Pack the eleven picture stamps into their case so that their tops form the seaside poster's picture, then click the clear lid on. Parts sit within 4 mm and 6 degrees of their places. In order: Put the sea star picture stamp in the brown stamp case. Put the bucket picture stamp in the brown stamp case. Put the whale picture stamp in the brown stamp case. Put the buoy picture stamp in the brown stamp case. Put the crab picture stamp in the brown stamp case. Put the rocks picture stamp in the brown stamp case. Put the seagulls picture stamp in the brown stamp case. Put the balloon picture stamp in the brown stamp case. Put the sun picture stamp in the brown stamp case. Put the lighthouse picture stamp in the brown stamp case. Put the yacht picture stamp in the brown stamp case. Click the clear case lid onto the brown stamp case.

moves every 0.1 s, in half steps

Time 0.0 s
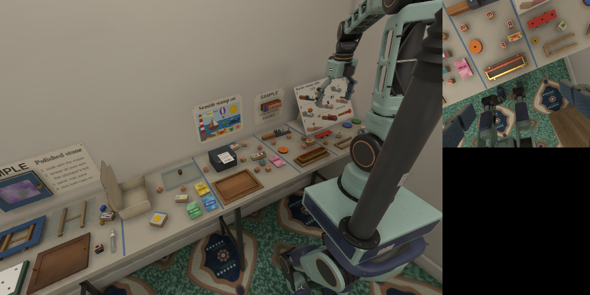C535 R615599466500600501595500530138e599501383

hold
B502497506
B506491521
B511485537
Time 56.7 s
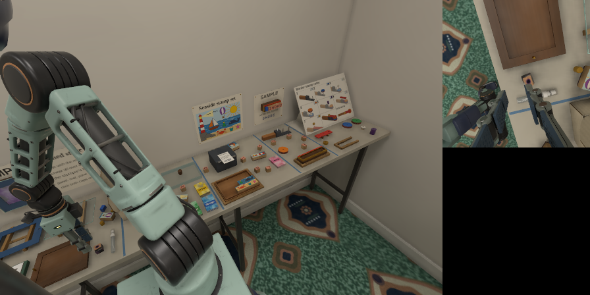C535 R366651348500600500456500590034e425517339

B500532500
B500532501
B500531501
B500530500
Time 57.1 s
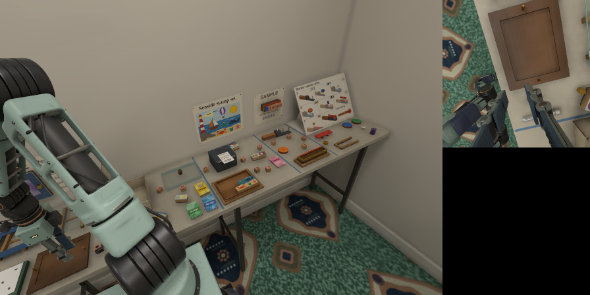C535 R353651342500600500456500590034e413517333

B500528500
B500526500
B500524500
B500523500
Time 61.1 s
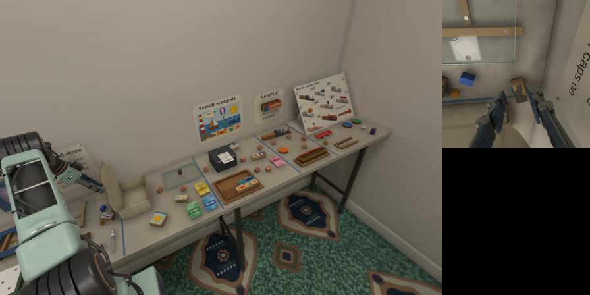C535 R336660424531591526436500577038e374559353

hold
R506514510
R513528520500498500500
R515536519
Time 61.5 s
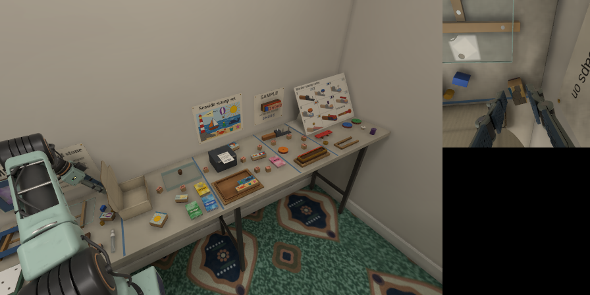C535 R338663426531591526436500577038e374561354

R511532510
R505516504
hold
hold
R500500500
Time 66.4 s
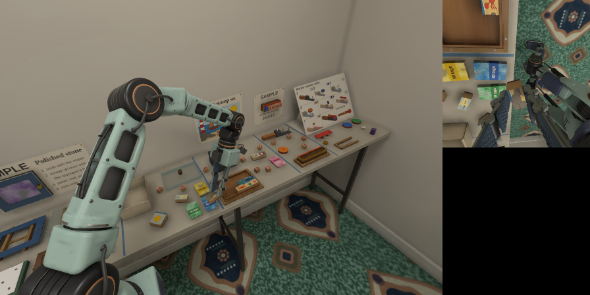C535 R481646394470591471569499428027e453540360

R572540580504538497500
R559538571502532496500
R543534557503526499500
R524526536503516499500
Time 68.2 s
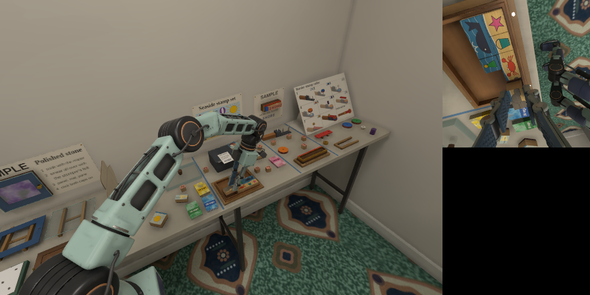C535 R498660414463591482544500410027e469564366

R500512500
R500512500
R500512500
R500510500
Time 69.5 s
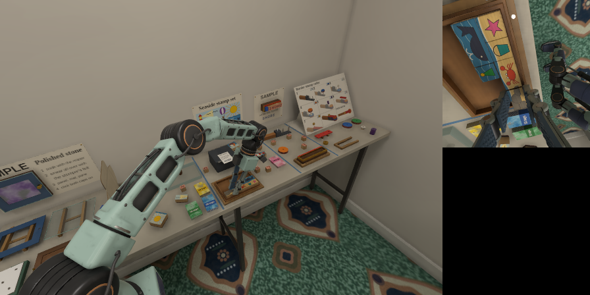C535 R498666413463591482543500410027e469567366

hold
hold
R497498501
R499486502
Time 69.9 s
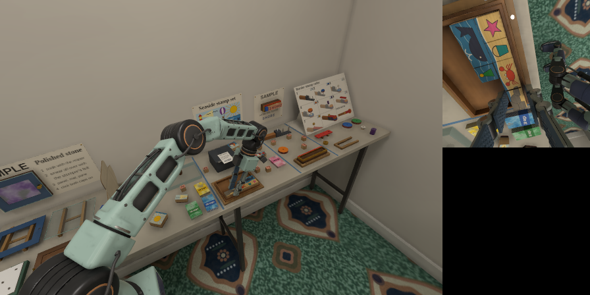C535 R498666413463591482543500410034e469567366

R497472501501498498500
R484458501503488495500
R461452503504474491519
R431458500508458488500
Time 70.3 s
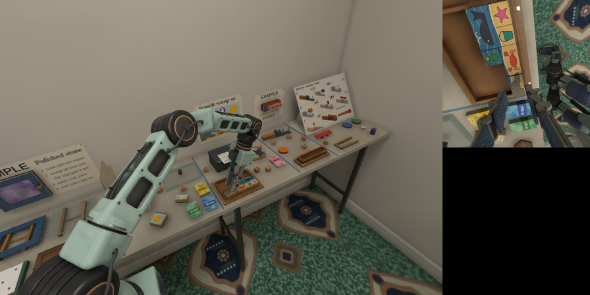C535 R494658413468593481552500414035e463558366

R406468496512448486531
R390478493514442485500
R390486493516442486500
R388494492518442486500
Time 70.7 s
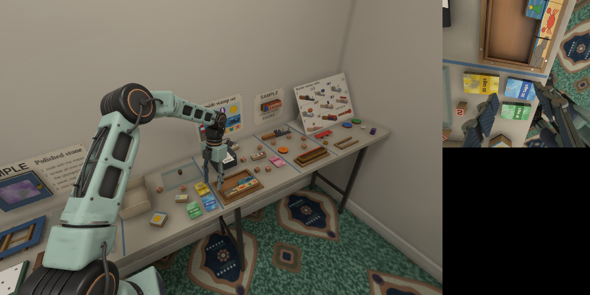C535 R475653413485597481579501438066e441538362

R389500490519444489500
R389508490517446493500
R391516491518446495500
R408524493517454497500
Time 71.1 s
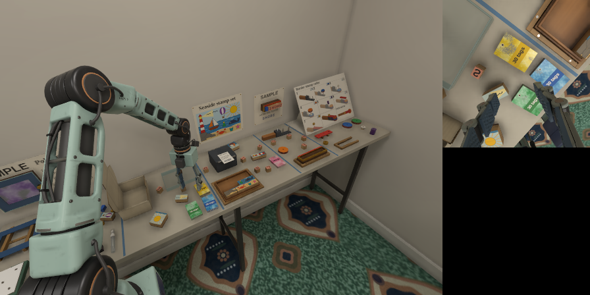C535 R448655411499600494598500481066e426527353

R428530493513464500500
R457528497506480501500
R484522501502492501500
R496512500
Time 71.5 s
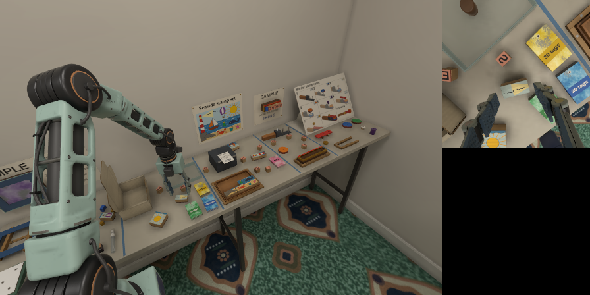C535 R437660410500600500600500499066e423526352

hold
hold
R500516500
R498530499500502500500
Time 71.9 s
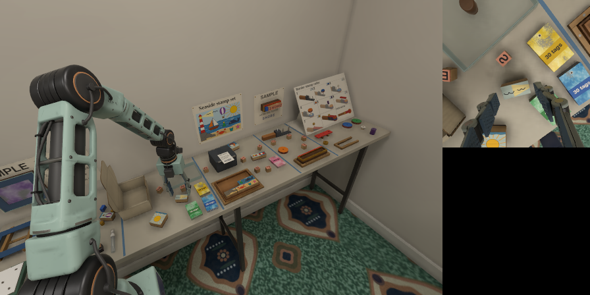C535 R437662410500600500600500499066e423527353

R498532499
R500524500
hold
R500504500
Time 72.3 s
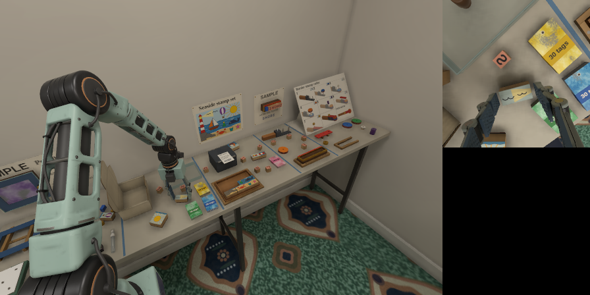C535 R437667410500600500600500498066e423529356

hold
hold
R500500500500500500483
hold
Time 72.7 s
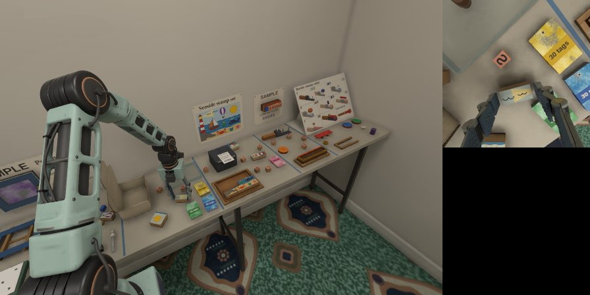C535 R437667410500600500600500498062e423529356

hold
hold
R500496500
R500480500
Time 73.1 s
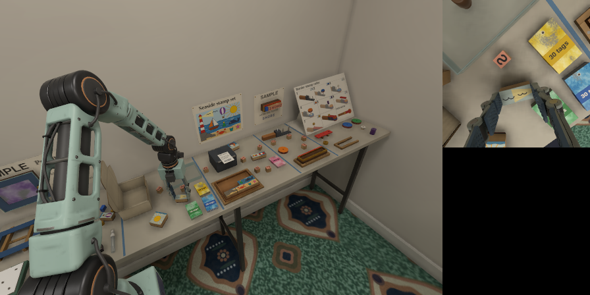C535 R437667410500600500600500498055e423529356

R503462499500502500500
R514448498500516500500
R529444496500532500500e494474472
R545454495500552500500
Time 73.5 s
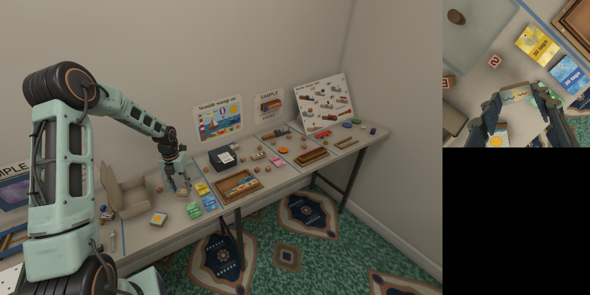C535 R441656409500600501598500482055e423524350

R558468495500568500500
R565478499500576500500
R564482502500576500500
R562488506498576499500
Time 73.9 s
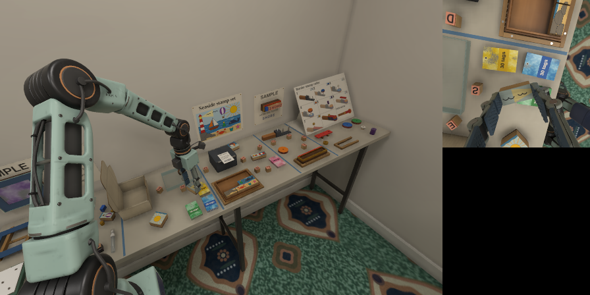C535 R455651409500600500573501431055e424523350

R560490509498578499500
R557494515500576500500
R556494518501576498500
R557496521501578498500
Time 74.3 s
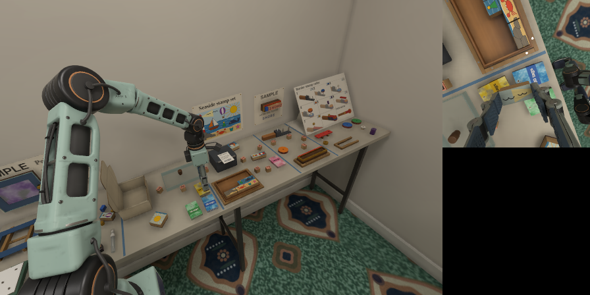C535 R468649412500600500523500403055e425528354

R554498526501578498500
R549500531500576500500
R548502535500578500500
R549506537501578498500
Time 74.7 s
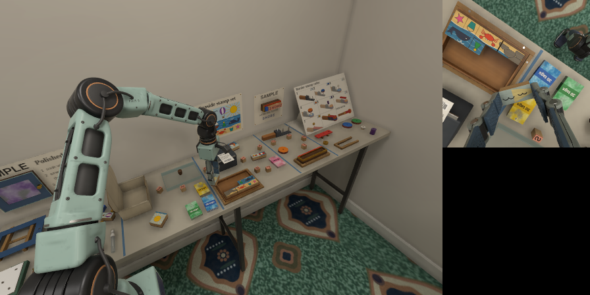C535 R477649418500600499472499404055e427536361

R547508541501578498500
R544512546503576499500
R542516550503574499500
R534522544503564499500
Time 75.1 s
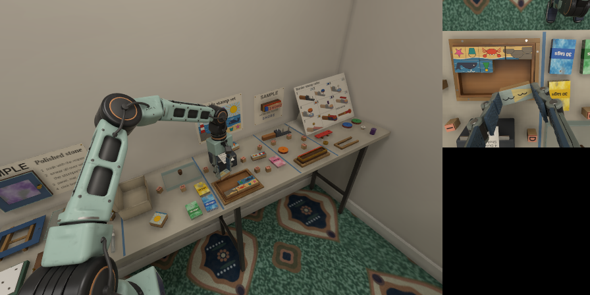C535 R488652429500600500421500439055e431549369

R525526535501550498500
R514524522501530498500
R506518510503514499500
R501508503
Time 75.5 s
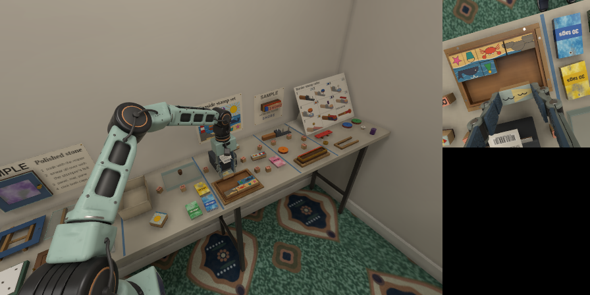C535 R491657433500600500410500456055e435556372

R500502500
R500500500
hold
R500500500
R500506500
R499516502497500501500
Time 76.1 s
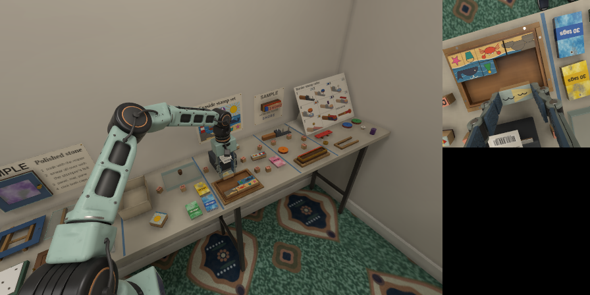C535 R491658433500600501410501456055e435556372

R499526502
R500534500500500500500
R499530502
R498522504
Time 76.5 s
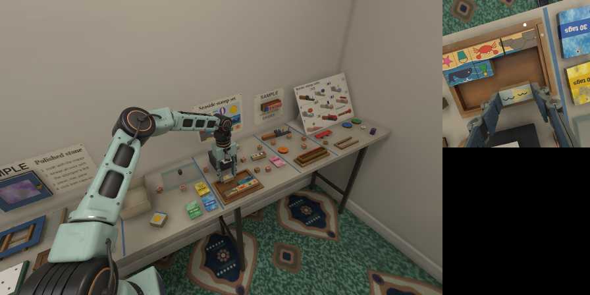C535 R490664433500600500410500456055e436560373

R499514502
R500508500
R500502500
hold
hold
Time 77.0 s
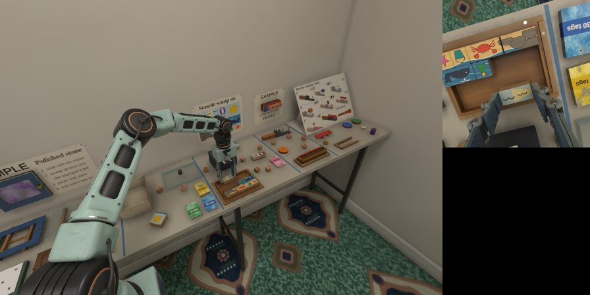C535 R490666434500600500410500456055e436561374

R500500500500500500510
R500500500500500500507
hold
hold
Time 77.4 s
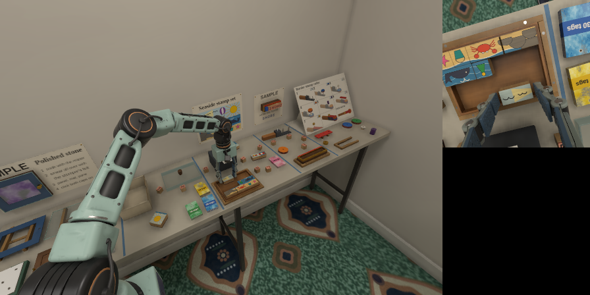C535 R490666434500600500410500456065e436561374

R500492500e493502501
R500480500
R488466492
R470456474500498500500
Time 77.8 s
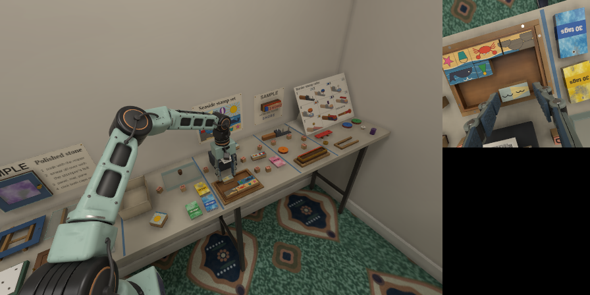C535 R489661432500600500410500456062e434559373

R446454456500494500500
R426456437498488499500
R413460424496482498495
R406468418496478500500
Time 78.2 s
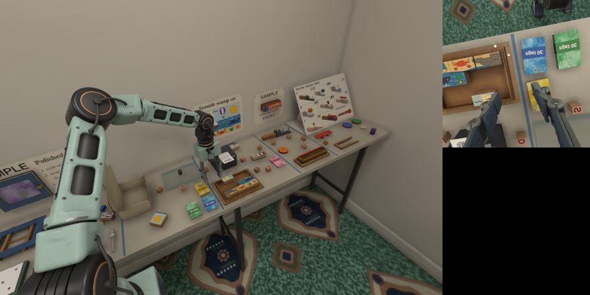C535 R472652418501600500415501447057e419542365

R407474417496474500495
R406478414496472498500
R406482414496470498494
R405486416494470499500e448446425
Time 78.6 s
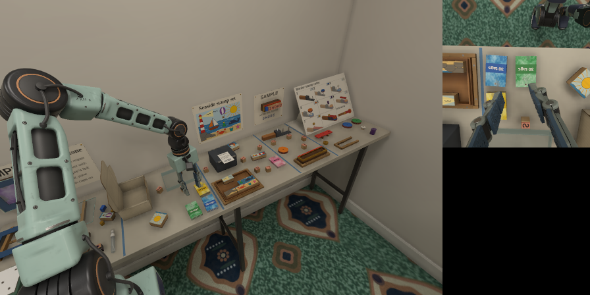C535 R452647400502600499428501431047e407526349

R407488417495470497495e452452421
R407490417495468497500e463454417
R407492417496466498495e471458414
R406496418496466498500e477462415
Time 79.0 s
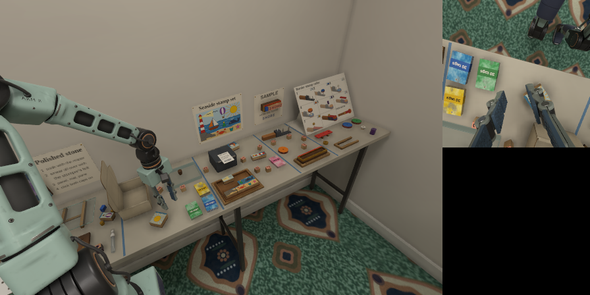C535 R432645382505600499447501415038e398516330

R402498418496468498500
R403500421496468498500
R399502424496468498500
R399504428496470498500
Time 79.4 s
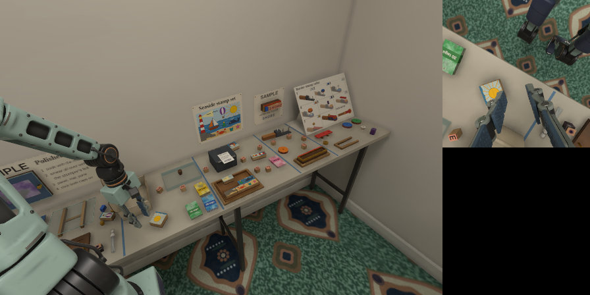C535 R413645367507600498466501406038e395509312

R396506435496472498500
R392508443498474499500
R386510455498476499500
R382510473498478499500
